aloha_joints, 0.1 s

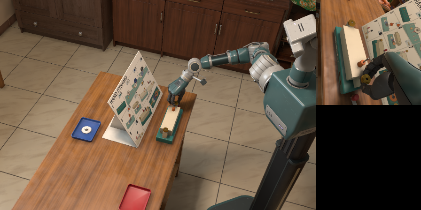R joints -56 46 42 100 90 -44 -47, 260 -512 90, 1 -1 -100, 98 21 1, 18, tips 16 30 124, 23 64 125, 6 62 125, -10 42 57, -22 42 51. Torso joints 805. Base. Camera 969 752 1481, -31 -64 -70, -92 38 6
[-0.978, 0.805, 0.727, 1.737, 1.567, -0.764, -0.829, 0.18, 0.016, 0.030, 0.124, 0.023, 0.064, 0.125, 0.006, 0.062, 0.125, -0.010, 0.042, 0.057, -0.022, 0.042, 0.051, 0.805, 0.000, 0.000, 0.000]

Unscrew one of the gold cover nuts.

[-0.977, 0.806, 0.729, 1.736, 1.567, -0.765, -0.828, 0.03, 0.014, 0.034, 0.123, 0.023, 0.062, 0.124, 0.006, 0.060, 0.124, -0.011, 0.042, 0.057, -0.021, 0.042, 0.051, 0.805, 0.000, 0.000, 0.000]
